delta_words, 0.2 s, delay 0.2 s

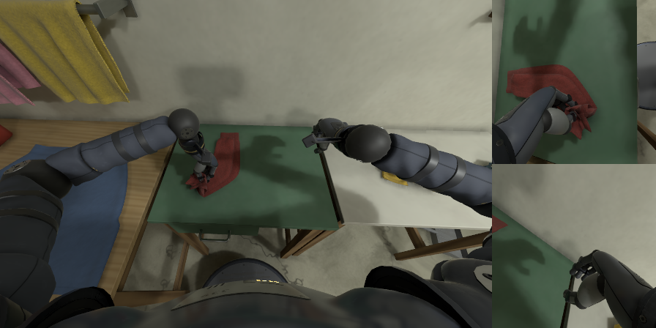R 228 410 381, 2 97 26, 4 -26 97, 32, tips 15 23 125, 21 70 126, 4 70 125, -12 70 122, -28 72 110. L -158 500 297, -45 83 -33, -68 -56 -48, 0, tips 14 -56 117, 24 -62 126, 3 -60 126, -12 -52 122, -28 -54 109. Base. Head -3 54. Camera 1342, 0 81 59, 100 0 0

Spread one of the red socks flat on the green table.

R right 0 tipaway 0 close 1t500500500i500500500m500500500r500501500l500500500 L right 16 down 10 away 11 tipnear 7 tipleft 10t505489494i496522492m502512495r500500500l500498500 B500500500 E501499
